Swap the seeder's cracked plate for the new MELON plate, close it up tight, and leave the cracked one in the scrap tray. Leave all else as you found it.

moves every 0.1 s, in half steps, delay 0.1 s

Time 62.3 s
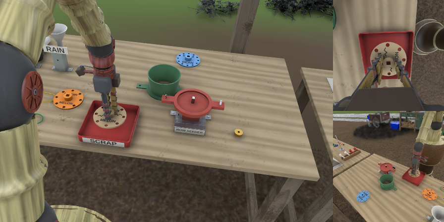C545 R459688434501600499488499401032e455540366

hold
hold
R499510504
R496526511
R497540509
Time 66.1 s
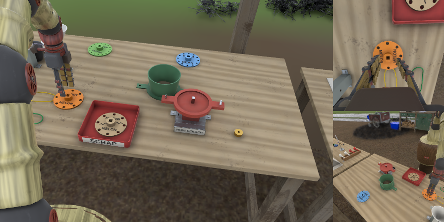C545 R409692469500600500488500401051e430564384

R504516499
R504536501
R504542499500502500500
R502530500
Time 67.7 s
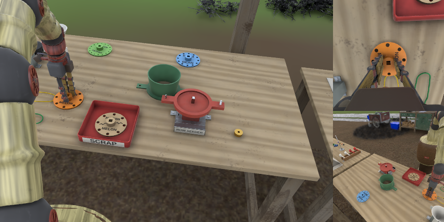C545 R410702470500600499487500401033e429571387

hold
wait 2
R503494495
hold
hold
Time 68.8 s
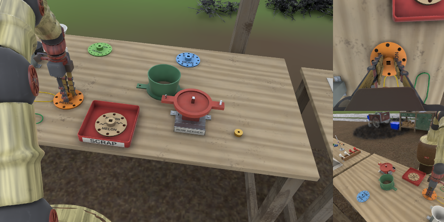C545 R410701469500600499487499401032e429569386

R551428490
R577438488
R595456486
R603470485
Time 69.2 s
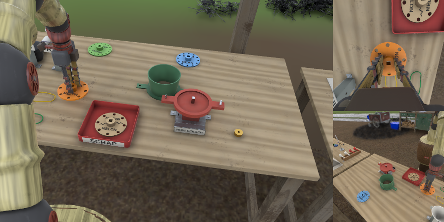C545 R420687468500600500488500401032e435558382

R603472485500500500500
R603472485
R603472483
R603472483
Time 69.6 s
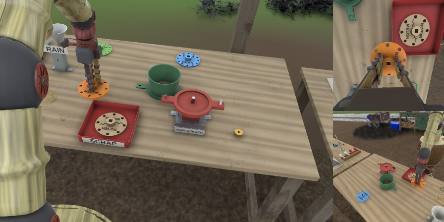C545 R442682465499600500488500401032e447552379

R605472484
R605470484
R603472485
R603472485
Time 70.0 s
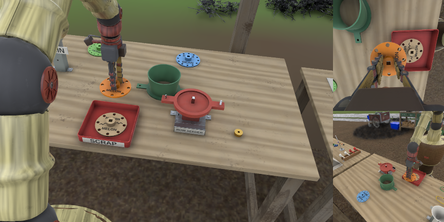C545 R464676462499600500488500401032e458547376

R603474485
R605478484
R605484484
R605490484
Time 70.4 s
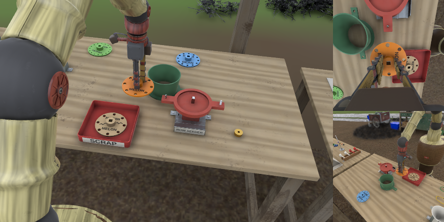C545 R486672459499600500488500401032e469545373

R605494484
R603496483
R603496483
R603496483
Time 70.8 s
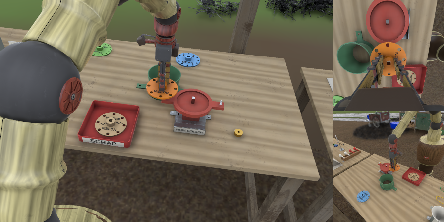C545 R509671457499600500488500401032e480547371

R601496485
R587498485
R569502488
R541508492
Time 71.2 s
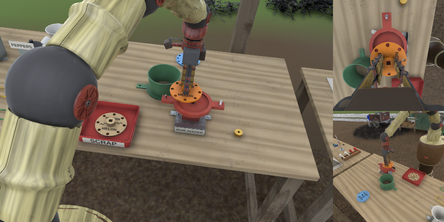C545 R530671454499600500488500401032e491551371

R518514495
R503516495
R500512498
hold
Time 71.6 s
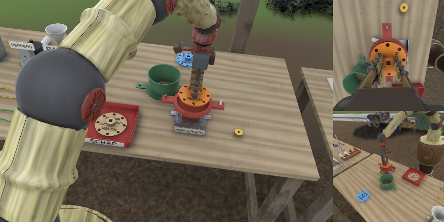C545 R536675453500600500488500401032e494554371

hold
hold
hold
hold
hold
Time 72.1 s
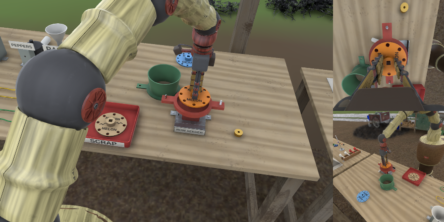C545 R537676453500600500488500401032e494554371

R496496499
R494496499
R493496497
hold
hold
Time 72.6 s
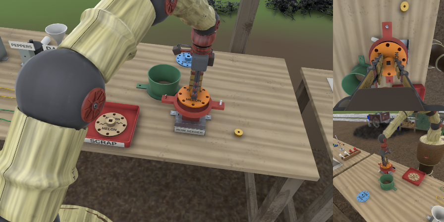C545 R536676453500600500488500401032e494554372

hold
R498498498498500498500
R498502498
R498504498
R498506498500500498500
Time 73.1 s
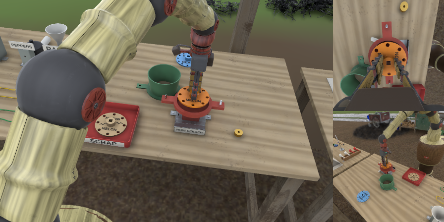C545 R536677453501600499488499401032e494555372

R498506498
R497508496
R497510496
R497514496
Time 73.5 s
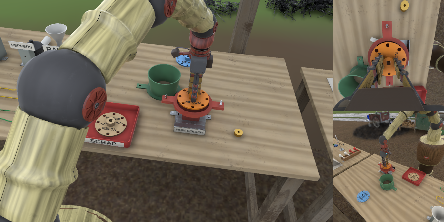C545 R536679453501600499488499401032e494556373

R498514498
R498514498
R498508498
R498504498
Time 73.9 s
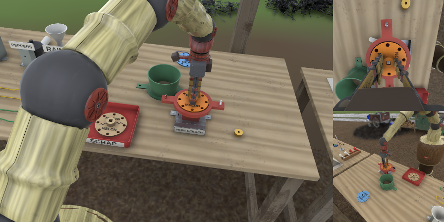C545 R536683453501600499487499401032e494558374

hold
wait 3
R497496496500500500512
hold
hold
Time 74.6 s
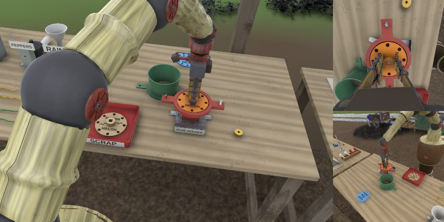C545 R536683453501600499487499401032e495559374

hold
hold
hold
hold
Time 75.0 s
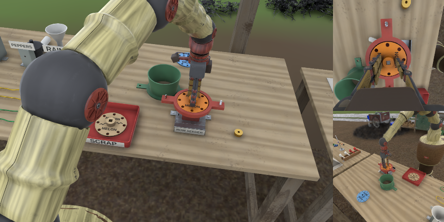C545 R536683453501600499487499401044e495558374

hold
R496476501
R490456503500500500488
R476444516504500499500
R459448526506500499500
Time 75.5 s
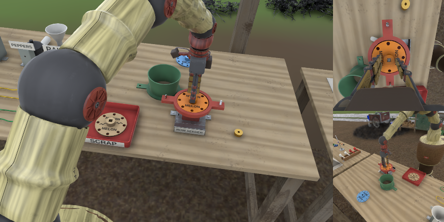C545 R535678454501600499487499401044e494556373

R439466539508500499500
R423486552510498501500
R416500557510498501500
R419500557510498501500
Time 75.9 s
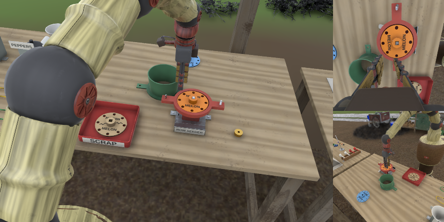C545 R521673463502600506488506401032e487553374

R430504547508500501500
R443508535508500501500
R463512522
R481512511504498499500
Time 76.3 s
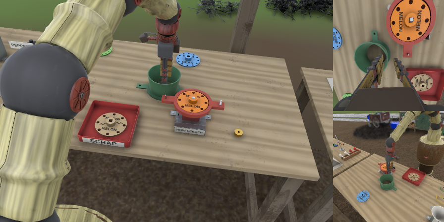C545 R507675473502599511489511401032e480554378

R492508503
R498500500502500502500
hold
R499496496
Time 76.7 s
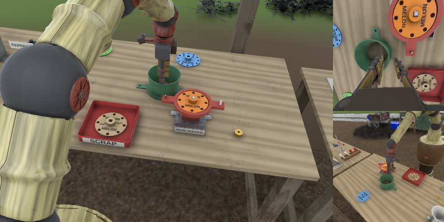C545 R506677475501599512489512401032e479556379

hold
hold
R498514500
R496532503
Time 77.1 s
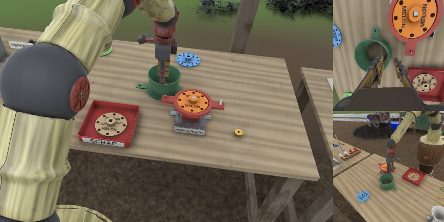C545 R506677474501599512489512401032e479556378

R496544503500502498500
R499542504
R498534502
R500522500
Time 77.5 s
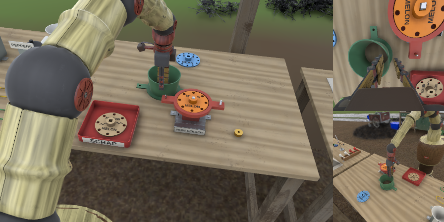C545 R506687476502599512488512401032e479561381

R500510498
R500506498502500500468
R498502498
R498500498500500500500
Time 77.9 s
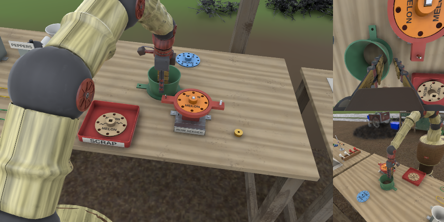C545 R506690476502599513488513402032e480564383

hold
hold
hold
hold
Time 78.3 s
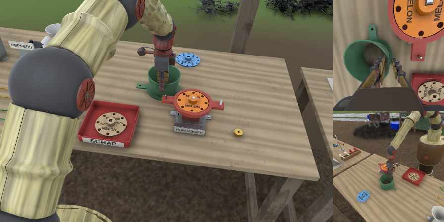C545 R506690476502599512488512401018e480564383

hold
hold
R500474498
R500446498
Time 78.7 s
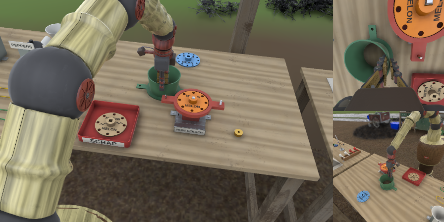C545 R506690476502599512488512401008e480564383

R500414500
R499396494
R506390487
R514400474
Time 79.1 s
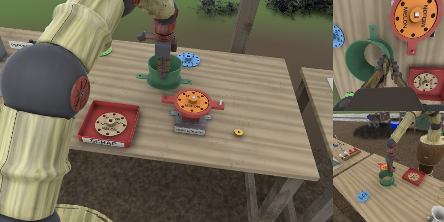C545 R506672476502599512488513402007e478555379

R531428453
R548454430
R558478414
R561488410
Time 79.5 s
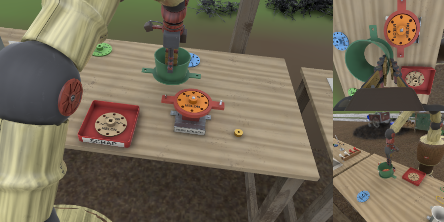C545 R514659464502599513488513402007e480543369

R561496408
R560496412
R553498421
R543500435
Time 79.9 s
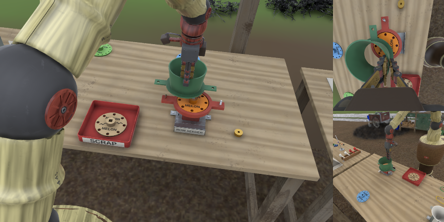C545 R528659445501599513488513402007e486536358

R527508453
R516512471
R506512487
R501508494
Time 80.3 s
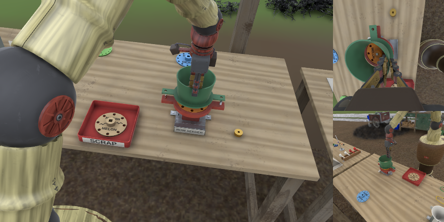C545 R534662437502599512488512401007e489534353

hold
hold
R497496496
hold
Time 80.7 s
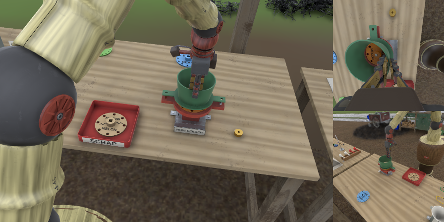C545 R534663437502599512488512401007e489535354

hold
hold
R498496498504500499500
R498496498506502497500
R497500496
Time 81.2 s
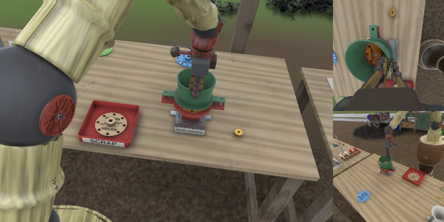C545 R534664437502599513488513402007e489535353

R498504498
R498506500
R498506500
R498508498
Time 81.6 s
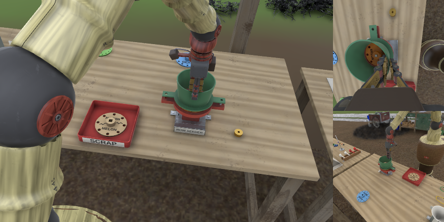C545 R534665437503599514487514402007e489535354

R497508496
R497508496
R497508496
R498508498
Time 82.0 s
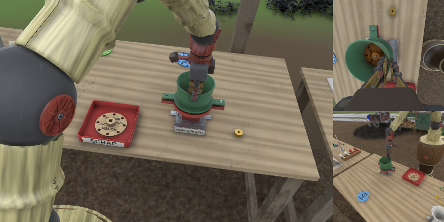C545 R534668437503599514487514402007e490536354

R498504498
hold
hold
hold
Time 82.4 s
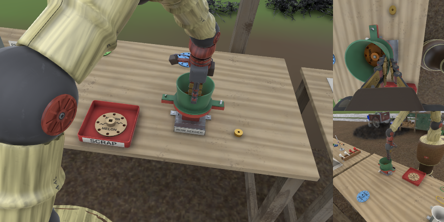C545 R534670437503599514487515402007e490537355

hold
R500496498500500500523
hold
hold
hold
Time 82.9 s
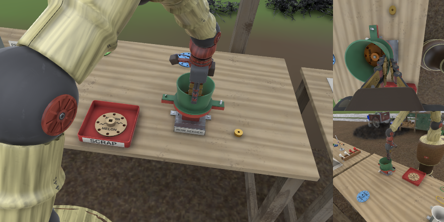C545 R534670437502599514487514402007e490537355

hold
hold
hold
hold
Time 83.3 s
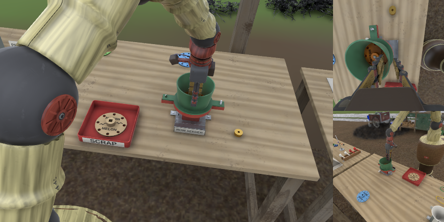C545 R534670437503599514487514402030e490537355

hold
R497476496
R500454498
R512434496500498500500
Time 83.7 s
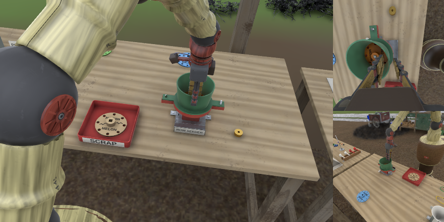C545 R534667437503599514487515402030e490537355

R525432492498496502516
R551448492497496507500
R573476489495496509500
R591500486493494509500
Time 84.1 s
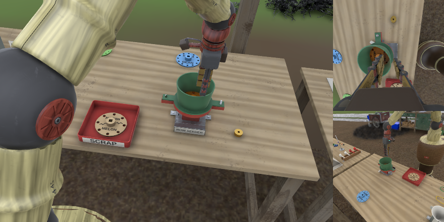C545 R542655435500599513489513401030e491533351

R595514484493492509500
R591530484496494511500
R582542484495494509500
R571558485495492509500
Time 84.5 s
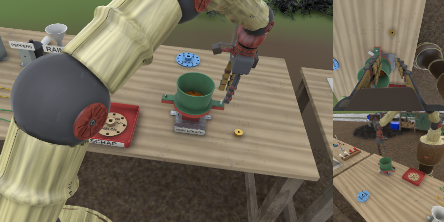C545 R562660433491599508493508401046e506543355

R561570489495492509500
R555580490495494509500
R551582488495494507500
R537574490495494505500
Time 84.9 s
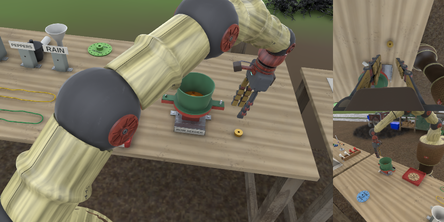C545 R576676431483598503499503400046e519562360

R521562493497496505500
R507542495498498502500
R501526496498498502500
R498508498
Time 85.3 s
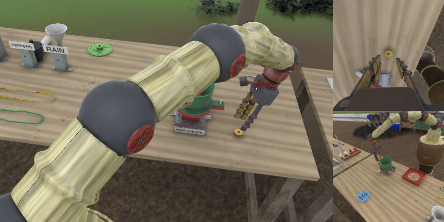C545 R581689430479598500502500400046e526577363

hold
hold
hold
R498512498
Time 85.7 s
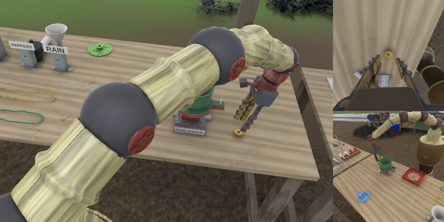C545 R581690430479598499502500400046e527579363

R498530498500502500500
R497542496500504500500
R498538498
R497528496502502498500
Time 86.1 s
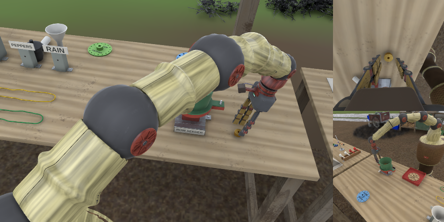C545 R581697430479598499500499400046e528583364

R495520497
R495510497
R498506498500500500460
R498502498500500500460
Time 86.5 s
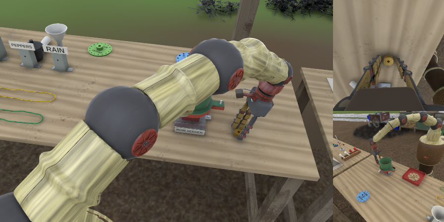C545 R581702430479598500500500400046e528585365

R498500498500500500460
hold
R497496496500500500460
R497494496500500500465
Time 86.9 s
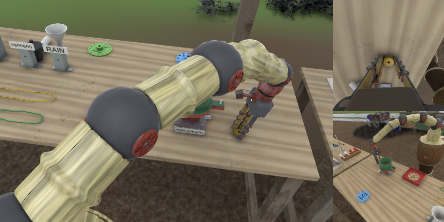C545 R581703430479598500500500400031e528587365

hold
hold
hold
hold
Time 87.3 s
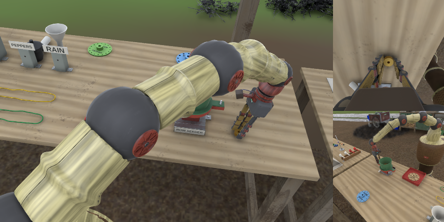C545 R581703430479598500500500400029e528587365

R498476498502496500500
R496452503502492500500
R494424513500484500500
R488412528498474500500
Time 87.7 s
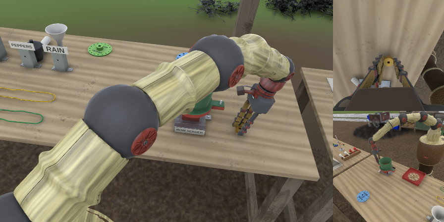C545 R581696431479598500504501400029e528583364

R485412549500470500500
R477422562500470500500
R465436564500470500500
R456446557500474500500
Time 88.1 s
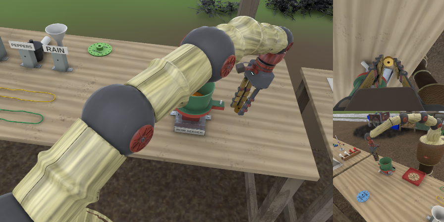C545 R577680442480598495525500403029e524582369

R445462539500482500500
R440478521
R450492505
R468502501
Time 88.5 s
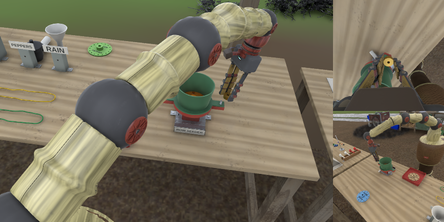C545 R566674450481598492536500407029e518580374

R484508498
R492510499
hold
hold
